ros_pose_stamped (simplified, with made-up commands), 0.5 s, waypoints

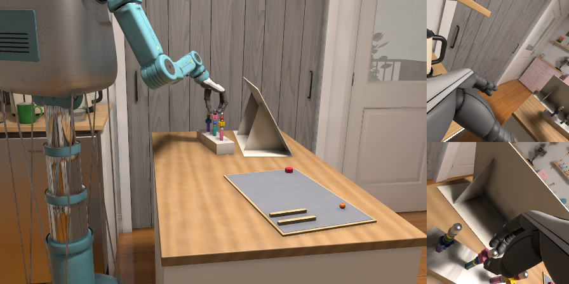R 388 -453 157, 0 0 -100, 55 -83 0, 19, tips 15 30 125, 23 64 126, 6 64 125. L 326 252 299, -8 -92 -37, -99 4 12, 96, tips 15 12 123, 21 -106 124, 4 -106 125. Base. Camera -1132 -957 463, 91 31 -27, 32 -95 2
right_pose: {position: {x: 0.3880, y: -0.4527, z: 0.1570}, orientation: {x: -0.957, y: -0.289, z: 0.000, w: 0.000}}
right_gripper: {position: 0.0194}
right_thumb: {thumb_x: 0.0148, thumb_y: 0.0296, thumb_z: 0.1248}
right_index: {index_x: 0.0234, index_y: 0.0643, index_z: 0.1256}
right_middle: {middle_x: 0.0062, middle_y: 0.0638, middle_z: 0.1251}
left_pose: {position: {x: 0.3257, y: 0.2522, z: 0.2987}, orientation: {x: 0.597, y: -0.574, z: 0.350, w: 0.438}}
left_gripper: {position: 0.0960}
left_thumb: {thumb_x: 0.0152, thumb_y: 0.0120, thumb_z: 0.1231}
left_index: {index_x: 0.0212, index_y: -0.1056, index_z: 0.1242}
left_middle: {middle_x: 0.0041, middle_y: -0.1062, middle_z: 0.1253}
base: {forward: 0.0000, left: 0.0000, turn_left: 0.000}

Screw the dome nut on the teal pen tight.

right_pose: {position: {x: 0.3886, y: -0.4517, z: 0.1564}, orientation: {x: -0.963, y: -0.270, z: 0.000, w: 0.001}}
right_gripper: {position: 0.0064}
right_thumb: {thumb_x: 0.0148, thumb_y: 0.0366, thumb_z: 0.1248}
right_index: {index_x: 0.0234, index_y: 0.0583, index_z: 0.1256}
right_middle: {middle_x: 0.0062, middle_y: 0.0588, middle_z: 0.1251}
left_thumb: {thumb_x: 0.0151, thumb_y: 0.0119, thumb_z: 0.1231}
